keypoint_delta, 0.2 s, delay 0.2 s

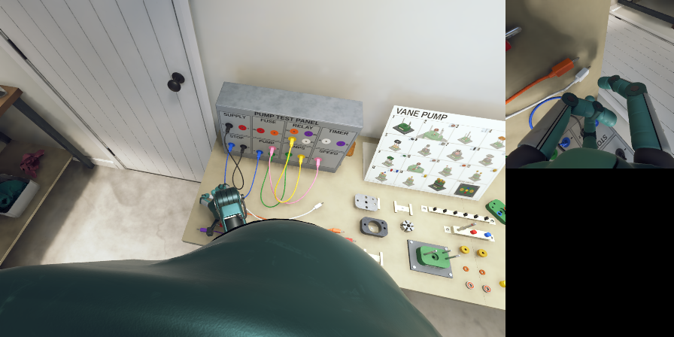R -139 816 348, -43 67 61, -38 -75 55, 35, tips 0 29 107, 20 12 152, -20 12 152. Base. Head 18 61. Camera 1713, 0 87 49, 100 0 0

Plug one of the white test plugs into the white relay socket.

R518506513471494483464499466t500500500i500500500m499500500 B500500500 E499500
